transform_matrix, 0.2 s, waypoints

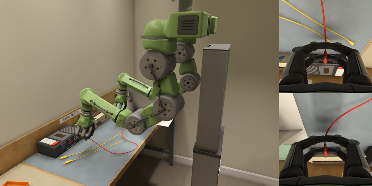R 514 -212 94, 19 0 -98, 0 100 0, 0, tips 18 -6 129, 18 6 130, -18 10 128, -18 -11 128. L 513 161 93, 19 -1 -98, -1 100 -1, 0, tips 19 6 129, 18 -5 129, -18 -10 129, -18 10 128. Base. Camera -179 914 660, 41 -86 -31, -91 -42 -2
right matrix: -0.981 -0.003 0.193 0.514 -0.003 1.000 -0.001 -0.212 -0.193 -0.001 -0.981 0.094; gripper: 0.000; thumb: 0.018 -0.006 0.129; index: 0.018 0.006 0.130; middle: -0.018 0.010 0.128; ring: -0.018 -0.011 0.128
left matrix: -0.982 -0.010 0.190 0.513 -0.011 1.000 -0.009 0.161 -0.190 -0.011 -0.982 0.093; gripper: 0.000; thumb: 0.019 0.006 0.129; index: 0.018 -0.005 0.129; middle: -0.018 -0.010 0.129; ring: -0.018 0.010 0.128
base: 0.000 0.000 0.000

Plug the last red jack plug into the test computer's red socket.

right matrix: -0.996 -0.003 0.090 0.542 -0.003 1.000 0.001 -0.208 -0.090 0.001 -0.996 0.065; thumb: 0.018 0.012 0.115; index: 0.018 -0.022 0.105; middle: -0.018 -0.016 0.109; ring: -0.018 0.016 0.108
left matrix: -0.997 -0.001 0.081 0.541 -0.001 1.000 0.001 0.162 -0.081 0.001 -0.997 0.065; thumb: 0.019 -0.013 0.115; index: 0.018 0.022 0.106; middle: -0.018 0.016 0.108; ring: -0.018 -0.016 0.108
